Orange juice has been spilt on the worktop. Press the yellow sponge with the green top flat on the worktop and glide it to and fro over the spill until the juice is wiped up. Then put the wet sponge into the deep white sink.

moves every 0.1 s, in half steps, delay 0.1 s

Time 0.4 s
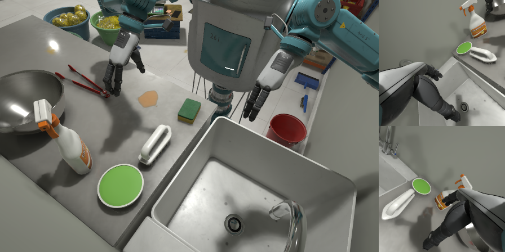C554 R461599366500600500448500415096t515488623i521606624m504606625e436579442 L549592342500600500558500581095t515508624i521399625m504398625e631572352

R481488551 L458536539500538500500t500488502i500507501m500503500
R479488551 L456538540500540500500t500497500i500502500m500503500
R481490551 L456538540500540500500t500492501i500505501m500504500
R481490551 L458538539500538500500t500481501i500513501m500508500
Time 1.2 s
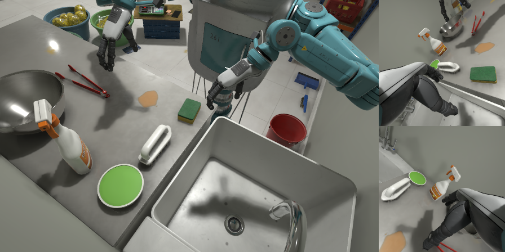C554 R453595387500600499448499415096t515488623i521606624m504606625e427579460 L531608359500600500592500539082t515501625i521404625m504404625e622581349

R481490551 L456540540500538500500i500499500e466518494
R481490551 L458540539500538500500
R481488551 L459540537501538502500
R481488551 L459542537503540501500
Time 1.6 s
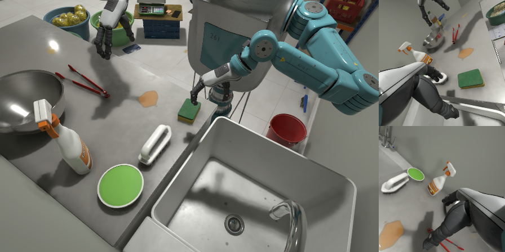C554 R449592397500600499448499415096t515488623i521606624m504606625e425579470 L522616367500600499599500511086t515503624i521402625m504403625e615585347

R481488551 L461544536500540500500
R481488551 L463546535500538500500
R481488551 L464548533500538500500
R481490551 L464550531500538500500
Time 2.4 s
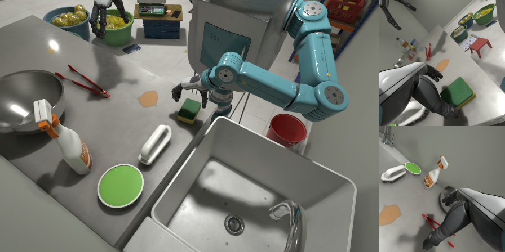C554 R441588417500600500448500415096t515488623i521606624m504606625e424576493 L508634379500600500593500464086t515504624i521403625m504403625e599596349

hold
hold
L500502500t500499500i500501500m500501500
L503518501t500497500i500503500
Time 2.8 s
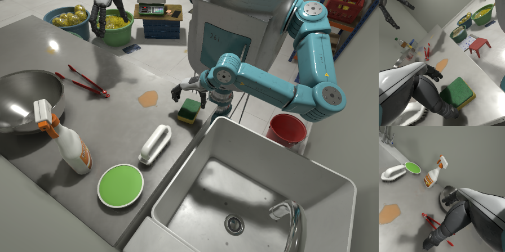C554 R441588417500600500448500415096t515488623i521606624m504606625e424576494 L508635379500600500593500464086t515504624i521403625m504403625e598597349

L506536504t500490501i500507501m500503500
L503544503t500496500i500504500m500504500
L503544501t500490501i500507501m500504500
L500536500t500501500i500500499m500502500
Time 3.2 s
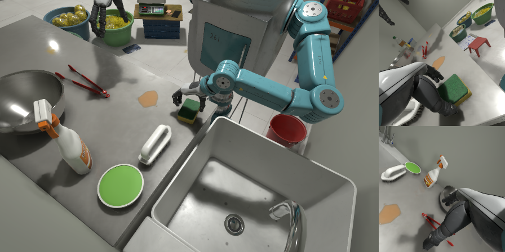C554 R441588417500600500448500415096t515488623i521606624m504606625e424576494 L509641380500600500593500464075t516497625i521408626m504406625e599600350

L500526500t500496500i500505500m500506500
L500512500t500493499i500509499m500511500
Li500512500m500512500
Lt500491499i500505500m500510500
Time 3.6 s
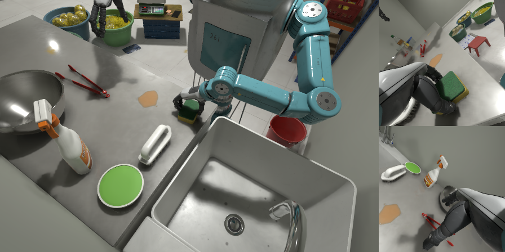C554 R441588417500600500448500415096t515488623i521606624m504606625e424576494 L509647380500600500593500464060t516491625i521416625m504415625e600603351

Lt500496500i500505500m500505500
Lt499496500i500504500m500505500
Lt500487499i500509499m500505499
L500500500t501472495i500518497m500510498
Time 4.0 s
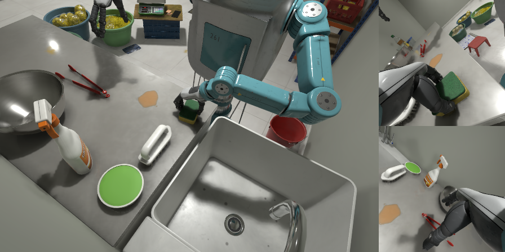C554 R441588417500600500448500415096t515488623i521606624m504606625e424576494 L509646380500600500593500464053t515489624i521421625m504420626e600603351

Lt503459489i499526494m500515496
Lt503467490m500514497
Lt502480494i500515496m500511498
Lt501491498i500509498m500508499
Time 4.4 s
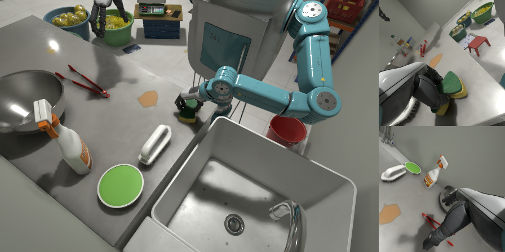C554 R441588417500600500448500415096t515488623i521606624m504606625e424576494 L509646380500600500593500464022t516468622i520434624m504429624e600603351

Lt500497500i500505500m500505500
L498492501500498500500t500498500i500504500
L492476503500492500500t499497500i500504500
L476466510500484500500t500497499i500504499
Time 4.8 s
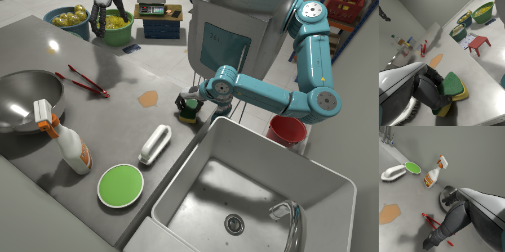C554 R441588417500600500448500415096t515488623i521606624m504606625e424576494 L508645380500600500594500465030t516476624i521432625m504430625e599603351

L452470520500476500500t500496499i500503499m500504499
L433480526500470500500t500496499e427494507
L423492528500468500500i500502500m500503500
L421498524498470501500t500494500
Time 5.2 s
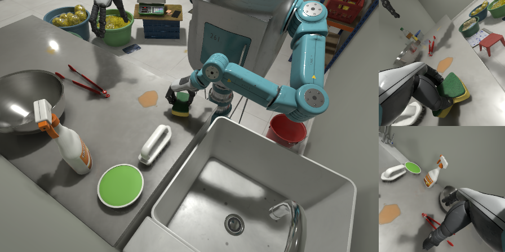C554 R441588417500600500448500415096t515488623i521606624m504606625e424576494 L498640384500600500599500483035t515481624i521431625m504430626e590601351

L418500514498470501500t500494500
L420506505501470502500
L422518498501468502500t500493499
L438528497500472500500i500503499
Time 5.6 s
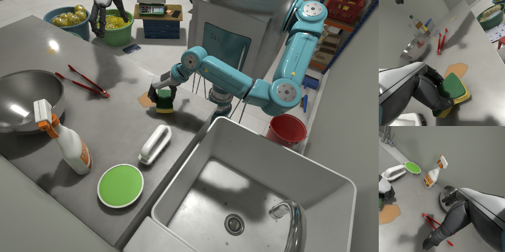C554 R441588417500600500448500415096t515488623i521606624m504606625e424576494 L481641387500600500600500505038t515483625i521430626m504429626e573602356

L465532497498480501500
L489528497499488503500t500493499
L497516499
hold
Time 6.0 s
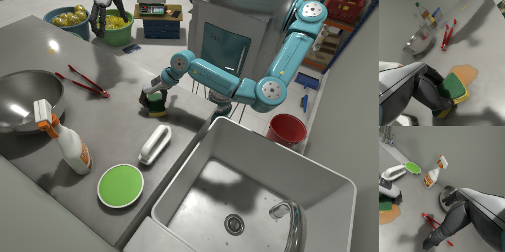C554 R441588417500600500448500415096t515488623i521606624m504606625e424576494 L474646386500600500598500518039t515483625i521430625m504429626e565605362

L500502500
R500500500
L500502500
L488504508
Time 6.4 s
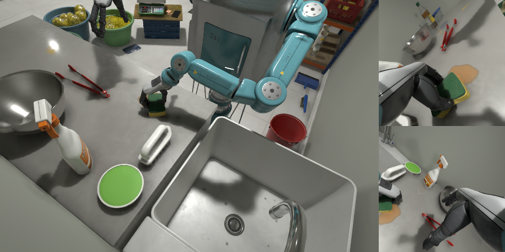C554 R441588417500600500448500415096t515488623i521606624m504606625e424576494 L474647386500600500598500518039t515484625i521430625m504429626e565606362

L470506518
L454504528
L447504532
L444502535
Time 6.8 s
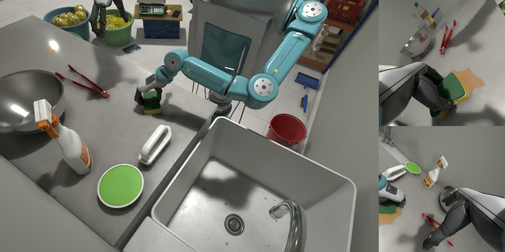C554 R441588417500600500448500415096t515488623i521606624m504606625e424576494 L467647390500600500598500518039t514484625i521430625m504429626e560606365

L445502537
L452502539
L468504536
L499502521
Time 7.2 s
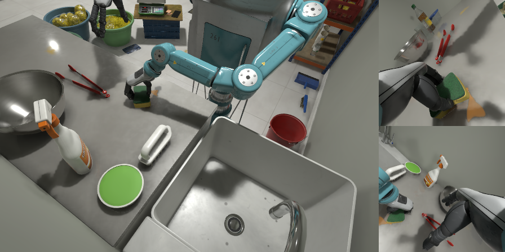C554 R441588417500600500448500415096t515488623i521606624m504606625e424576494 L457647398500600500598500518039t514484625i521430625m504429626e550604374

L529502505
L549504484
L558506470
L561506463
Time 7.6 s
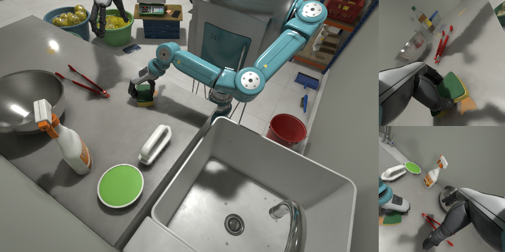C554 R441588417500600500448500415096t515488623i521606624m504606625e424576494 L463647398499600500598501518039t515484625i521430625m504429626e552606372

L561504463
L558504470
L550504486
L525504506
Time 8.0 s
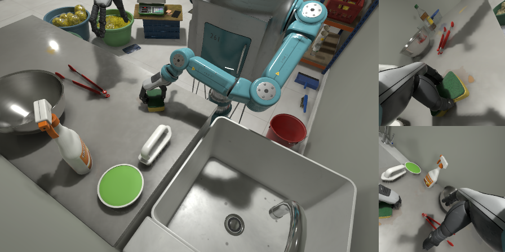C554 R441588417500600500448500415096t515488623i521606624m504606625e424576494 L474648392499600500598501518039t515483625i521430625m504429626e563608365

L495504525
L468504536
L452504539
L445504537
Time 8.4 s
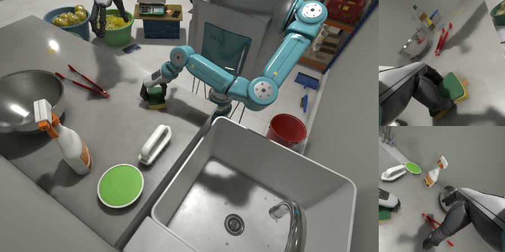C554 R441588417500600500448500415096t515488623i521606624m504606625e424576494 L472648397500600500598500518039t514484625i521430625m504429626e562609366

L444504535
L453502537
L468502538
L497504524
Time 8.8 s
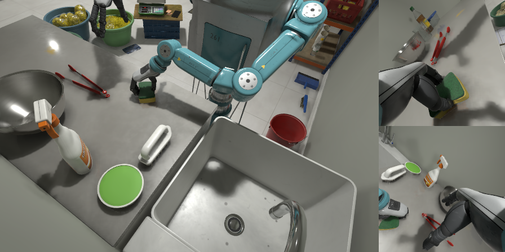C554 R441588417500600500448500415096t515488623i521606624m504606625e424576494 L461648404500600500598500518039t514484625i521430625m504430626e551608375

L529504505
L548504486
L558506470
L561506463
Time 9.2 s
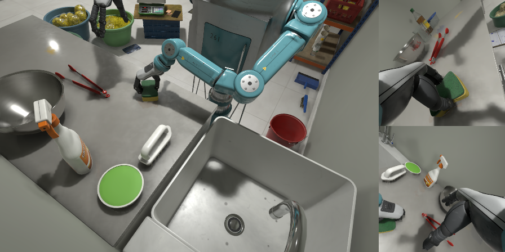C554 R441588417500600500448500415096t515488623i521606624m504606625e424576494 L467648405499600500598501518039t515483625i521430625m504429626e553609374

L565504460
L565504460
L561506461
L554506465
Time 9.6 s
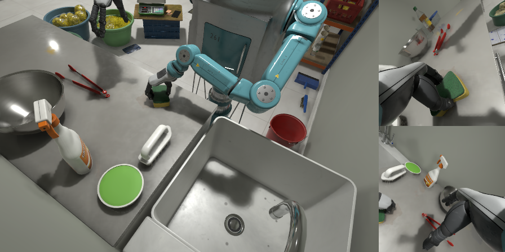C554 R441588417500600500448500415096t515488623i521606624m504606625e424576494 L479648397499600500598501518039t515483625i521430625m504429626e565612366

L544504473
L528504482
hold
L505504496
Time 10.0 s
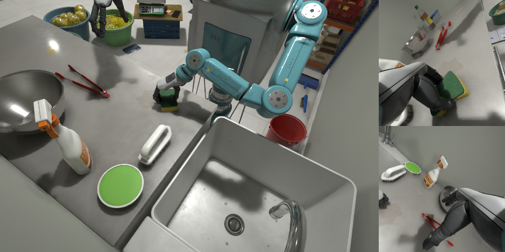C554 R441588417500600500448500415096t515488623i521606624m504606625e424576494 L486648393499600500598501518039t515483625i521430625m504429626e573612361

hold
hold
L511480494
L519456487499500498500
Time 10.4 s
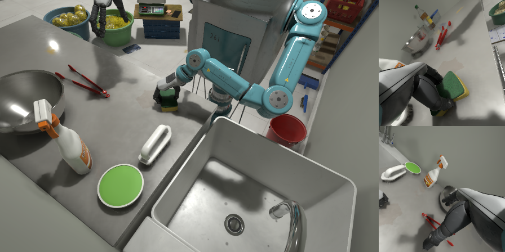C554 R441588417500600500448500415096t515488623i521606624m504606625e424576494 L486648393499600500598501518039t515483625i521430625m504429626e573612361

L538436475499500496500
L558434464498502494500
L575448452497504492500
L585470445499504492500e579470464
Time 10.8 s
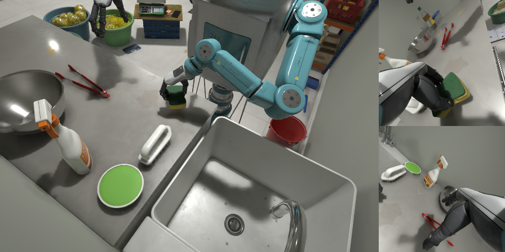C554 R441588417500600500448500415096t515488623i521606624m504606625e424576494 L495635387502600499599498517039t515483625i521430625m504429626e578607356

Re501494504 L590488441499504490500e591476470
L593496442497502491500e596480479
L593498442497502491500
L593502442497504491500
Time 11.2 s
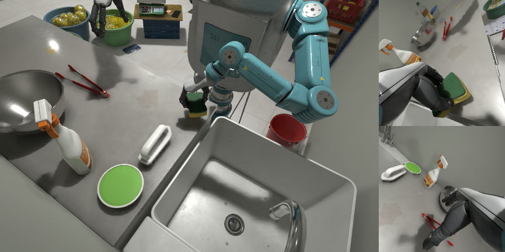C554 R441588417500600500448500415096t515488623i521606624m504606625e424575494 L512633377507600497599493515039t515483625i521430625m504429626e596602350

L591504438499504490500
L589508437499504490500
L579520432499504490500
L566532426497504491500
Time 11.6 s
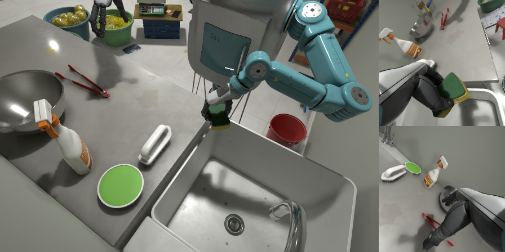C554 R441588417500600500448500415096t515488623i521606624m504606625e424576494 L534634362514599495598486512039t515483625i521430625m504429626e618598351

L548550421497502491500
L533564420497502491500
L516574421497504491500
L506578422497504492500
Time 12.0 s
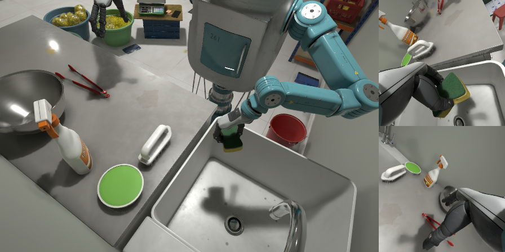C554 R441588417500600500448500415096t515488623i521606624m504606625e424576494 L543645346521598494597480510039t515483625i521430625m504429626e628598354

L501580426497504492500
L499580427497504491500
L498582429495502491500e461520496
L497586434496502493500
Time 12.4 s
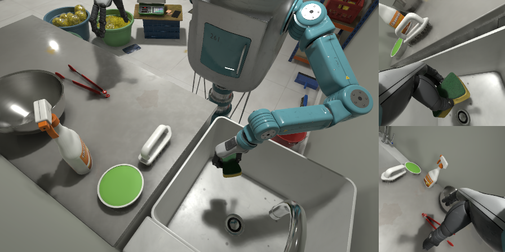C554 R441588417500600500448500415096t515488623i521606624m504606625e424576494 L544662330527596492596474508039t515483625i521430625m504429626e624603354

L497592446496504493500
L497602465497504492500
L495608485496504493500
L494608502496504493500
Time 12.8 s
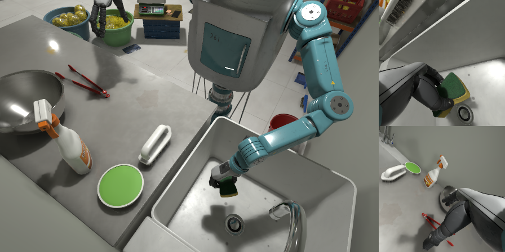C554 R441588417500600500448500415096t515488623i521606624m504606625e424575494 L544682320532594490595469506039t515483625i521430625m504429626e614609354

L495608516495504491500
L495608525497504491500
L494606527497504492500
L494606527
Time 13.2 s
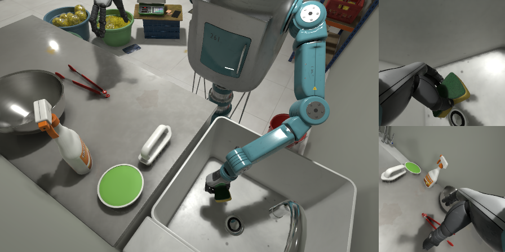C554 R441588417500600500448500415096t515488623i521606624m504606625e424575494 L543705323538592487593463504039t515483625i521430625m504429626e604619359

L495606529497502497500
L496602527497500499500
L497578522
L500550513
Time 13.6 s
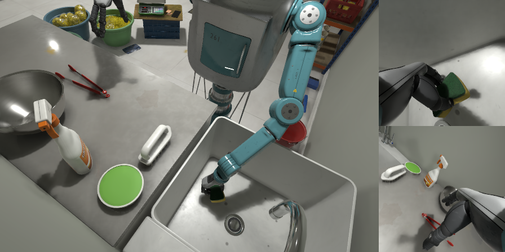C554 R441588417500600500448500415096t515488623i521606624m504606625e424575494 L542726329539591485592461504039t515483625i521430625m504429626e592628367

L499522504
hold
L500500500
hold
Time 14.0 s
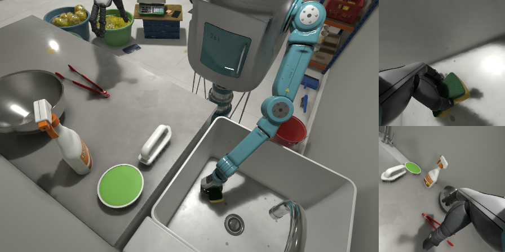C554 R441588417500600500448500415096t515488623i521606624m504606625e424575494 L542731330539591485592461504039t515483625i521430625m504429626e586631371

L502500499
hold
hold
L499500498
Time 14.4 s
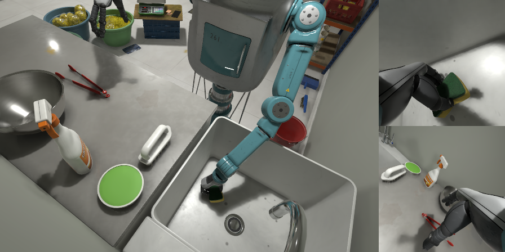C554 R441588417500600500448500415096t515488623i521606624m504606625e424575494 L542731330539591485592461504039t515483625i521430625m504429626e586631371

hold
hold
hold
Lt500494500i500501500m500502499
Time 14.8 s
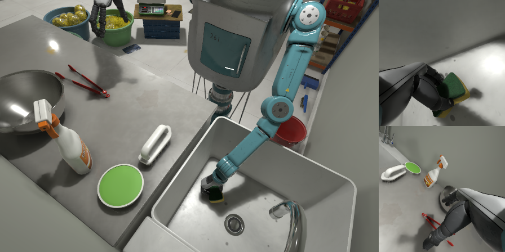C554 R441588417500600500448500415096t515488623i521606624m504606625e424575494 L542731329539591485592461504039t515483625i521430625m504429626e586631371

Lt500501500i500494501m500494500
Lt500507499i500486500m500487499
Lt500509499i500486499m500486498
Lt500507499i500489499m500489498
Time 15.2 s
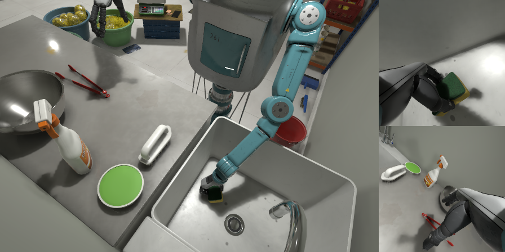C554 R441588417500600500448500415096t515488623i521606624m504606625e424575494 L542731329539591485592461504056t515490625i521419626m504419626e586631371

Li500495499
Lt500501500i500499500m500499500
hold
L500486500t500503500i500497500m500498500
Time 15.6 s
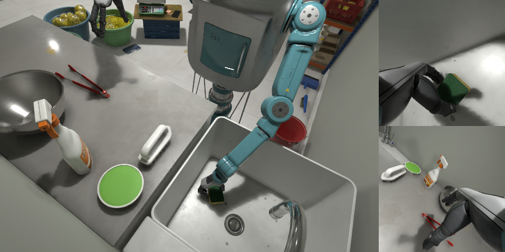C554 R441588417500600500448500415096t515488623i521606624m504606625e424575494 L542731329539591485592461504068t515494624i521412625m504411625e586631371

L500460500e548482467
L502430499t500504500i500496500m500496500
L504406499t500508500i500492500m500492500
L504392499t500513500i500488500m500487501
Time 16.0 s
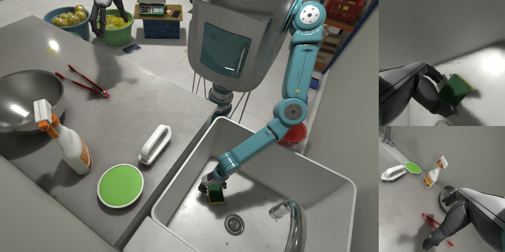C554 R441588417500600500448500415096t515488623i521606624m504606625e424576494 L542720329539591485592461504075t515498624i521408625m504408625e594627366

L503386497t501513499i500488499m500487500
L505388496m500492500
L507388496
L507388496
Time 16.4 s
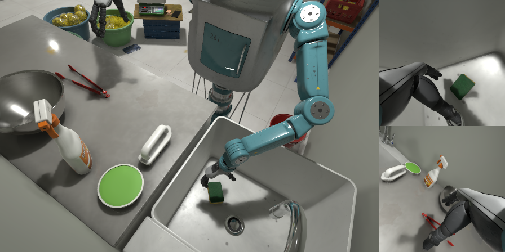C554 R441588417500600500448500415096t515488623i521606624m504606625e424575494 L543700329539591484592461504096t515512623i521395624m504395625e608618358

L509388495e530448475
L508388493e526446477
L508390493
L509390495
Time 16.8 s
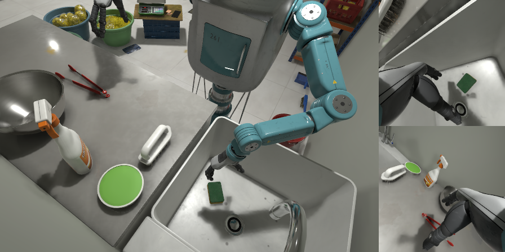C554 R441588417500600500448500415096t515488623i521606624m504606625e424576494 L545673328539591485592461504096t516512623i521394624m504394625e615607354

L509390495
L509398495
L507416496
L505444496
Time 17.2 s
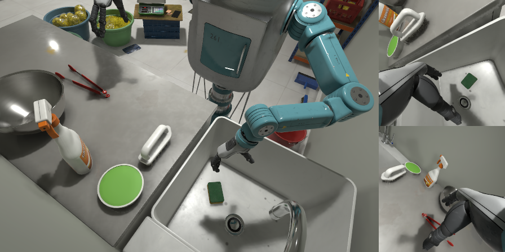C554 R441588417500600500448500415096t515488623i521606624m504606625e424576494 L547651327539591485592461504096t516512623i521394624m504394625e619598351

L501476497
hold
hold
L500500500
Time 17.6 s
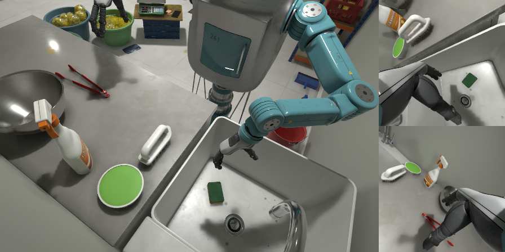C554 R441588417500600500448500415096t515488623i521606624m504606625e424576494 L548646326539591485592461504096t516512623i521394624m504394625e620596350

hold
hold
hold
L498500501
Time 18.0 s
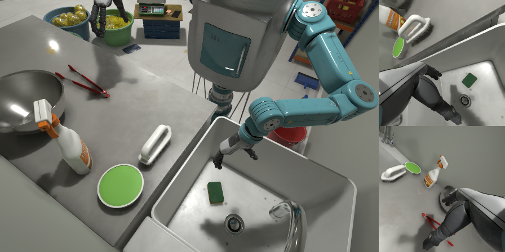C554 R441588417500600500448500415096t515488623i521606624m504606625e424576494 L548646326539591485592461504096t516512623i521394624m504394625e620596350

hold
hold
hold
hold
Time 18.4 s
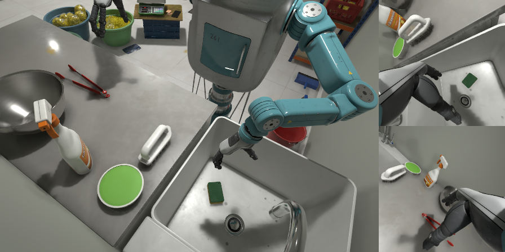C554 R441588417500600500448500415096t515488623i521606624m504606625e424576494 L547646326539591485592461504096t516512623i521394624m504394625e619596350

hold
hold
hold
hold
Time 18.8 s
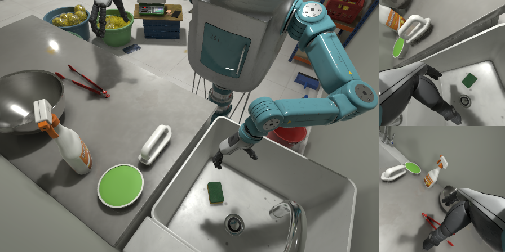C554 R441588417500600500448500415096t515488623i521606624m504606625e424576494 L547646326539591485592461504096t516512623i521394624m504394625e619596350

hold
hold
hold
hold
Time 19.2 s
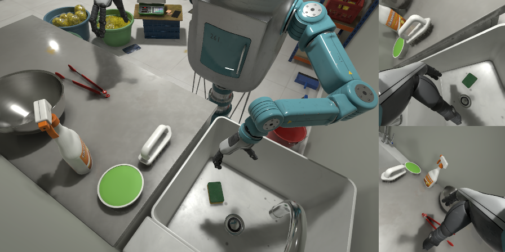C554 R441588417500600500448500415096t515488623i521606624m504606625e424576494 L547646326539591485592461504096t516512623i521394624m504394625e619596350

hold
hold
hold
hold
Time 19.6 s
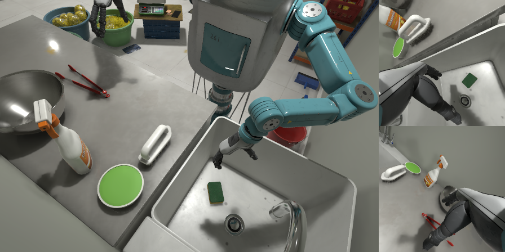C554 R441588417500600500448500415096t515488623i521606624m504606625e424576494 L547646326539591485592461504096t516512623i521394624m504394625e619596350

done
